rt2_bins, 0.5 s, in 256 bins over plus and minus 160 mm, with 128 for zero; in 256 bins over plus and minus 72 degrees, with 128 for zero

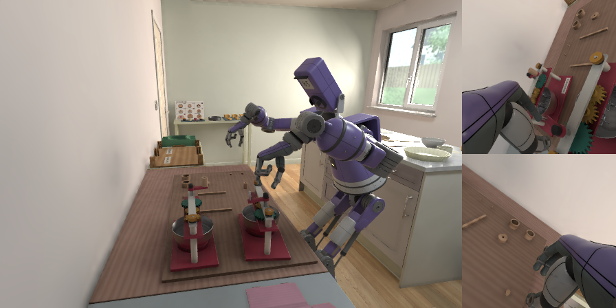R 531 -222 193, 0 1 -100, 100 0 0, 38, tips 15 20 124, 24 73 125, 6 73 126, -10 40 66. L 564 472 238, 19 27 -94, -85 52 -3, 16, tips 15 -25 124, 15 -69 126, 7 -43 74, -10 -40 66. Base. Camera 800 1172 542, -17 -95 -28, -99 17 0

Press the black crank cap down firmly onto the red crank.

0 128 128 128 128 128 128 154 128 128 128 128 128 128 128 128 128 128 128 128 129 130 131 110 141 134 213 128 128 128 128 128 128 128 128 128 128 128 128 128 128 128
